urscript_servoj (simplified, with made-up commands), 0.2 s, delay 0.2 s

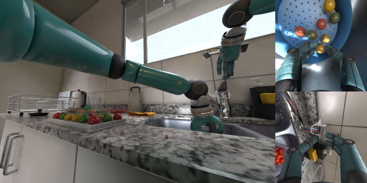R joints 137 59 -81 90 62 -73 67, 717 -111 372, 82 0 -57, 57 -1 82, 21, tips 0 -20 145, 12 19 147, -12 19 147. L joints 126 41 -98 89 -82 59 3, 555 -20 53, 12 -17 -98, 32 -93 20, 20, tips 0 19 145, 12 -17 145, -12 -19 146. Torso joints 349. Base. Head 29 -9. Camera 165 41 227, 86 48 15, 49 -87 0
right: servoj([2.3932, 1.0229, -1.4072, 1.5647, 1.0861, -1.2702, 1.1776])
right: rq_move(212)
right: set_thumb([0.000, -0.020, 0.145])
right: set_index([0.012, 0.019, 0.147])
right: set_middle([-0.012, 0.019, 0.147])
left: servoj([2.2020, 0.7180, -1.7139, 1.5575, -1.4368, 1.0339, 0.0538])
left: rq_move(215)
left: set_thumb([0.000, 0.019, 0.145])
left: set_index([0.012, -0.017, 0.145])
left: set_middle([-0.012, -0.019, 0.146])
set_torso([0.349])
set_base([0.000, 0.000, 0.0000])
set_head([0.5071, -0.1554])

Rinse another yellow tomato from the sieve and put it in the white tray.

right: servoj([2.3897, 1.0227, -1.4085, 1.5655, 1.0846, -1.2683, 1.1796])
right: rq_move(211)
right: set_index([0.012, 0.018, 0.146])
right: set_middle([-0.012, 0.018, 0.146])
left: servoj([2.2281, 0.8134, -1.7356, 1.5364, -1.5565, 0.9327, 0.0342])
left: rq_move(244)
left: set_thumb([0.000, 0.013, 0.143])
left: set_index([0.012, -0.016, 0.145])
left: set_middle([-0.012, -0.013, 0.145])
set_torso([0.351])
